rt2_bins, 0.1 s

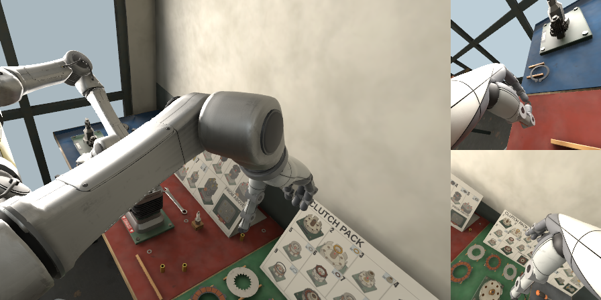R 474 -512 1374, 0 0 -100, 100 0 0, 104, tips 9 -10 133, 25 112 135, 7 113 135, -11 113 131. L 366 301 879, -2 3 -100, 51 -86 -3, 1, tips 18 -39 122, 19 -63 124, 7 -48 70, -11 -46 62. Base. Camera 155 -748 1757, 53 62 -58, 80 -59 11

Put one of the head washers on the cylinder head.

0 128 128 128 128 128 128 0 128 128 128 128 128 128 128 128 128 128 128 128 130 121 134 128 128 128 254 128 128 128 128 128 128 128 128 128 128 128 128 128 128 128
